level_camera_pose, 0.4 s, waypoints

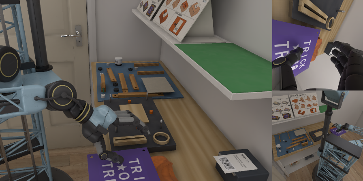R 0 503 618, 72 67 14, 59 -71 39, 98, tips 0 -61 176, 30 60 178, 0 60 178, -30 60 178. Base. Camera 621, 2 45 89, 100 -4 0
R500626405572567514559429539098t500500500i500500500m500500500r500500500 B500500500

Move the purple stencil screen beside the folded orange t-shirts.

R510626428567573513556438555133t500480500i500518500m500518500r500519500
